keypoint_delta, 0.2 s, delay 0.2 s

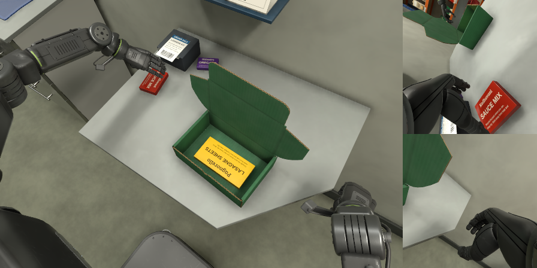R 272 633 134, 3 100 5, 64 -6 77, 35, tips 12 16 105, 17 63 105, 3 63 105, -10 64 102, -23 65 91. L -240 679 610, 16 93 34, -91 0 42, 81, tips 13 10 103, 18 -88 105, 3 -89 105, -11 -90 102, -24 -88 86. Base. Camera 751, -7 89 46, 100 8 0

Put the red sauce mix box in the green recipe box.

R500500500497501497503500504t500500500m500500500r500499500l500500500 L501549502504501497495501500t500497500i500504500m500505500r500504500l501503501 B500500500
